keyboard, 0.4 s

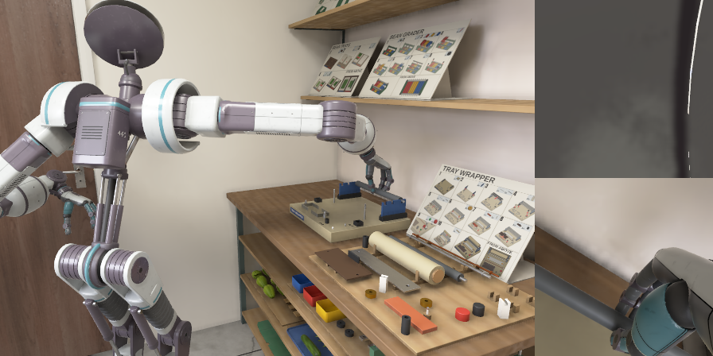R 468 452 1603, 0 100 0, 94 0 35, 19, tips 22 39 153, 30 78 154, 6 79 154. L -773 553 1471, 17 89 -43, -98 19 2, 93, tips 21 -1 153, 30 -115 154, 6 -115 154. Base. Camera 1397, -1 24 97, 100 2 0

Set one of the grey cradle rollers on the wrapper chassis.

R> f3 x13 thumb -4 -29 10 index 1 19 6 middle 0 12 5
